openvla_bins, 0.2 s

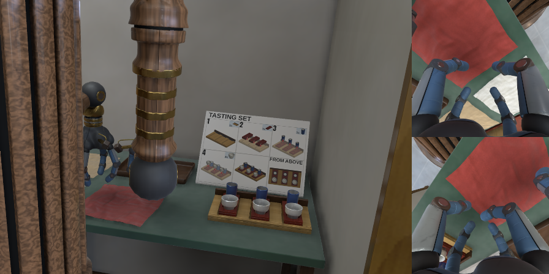R -189 158 1289, -7 96 29, 17 -27 95, 65, tips 0 -42 179, 14 0 166, 0 42 179, -31 0 175. L -382 132 1330, -7 96 29, -16 27 -95, 79, tips 0 50 179, 49 0 179, 0 -49 179, -49 0 179. Base. Camera 617, 6 -96 -28

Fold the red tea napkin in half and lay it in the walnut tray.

128 128 128 128 128 128 85 128 128 128 126 128 127 128 128 128 130 128 127 128 128 128 128 128 128 104 128 128 128 128 128 128 128 128 128 128 128 128 128 128 128
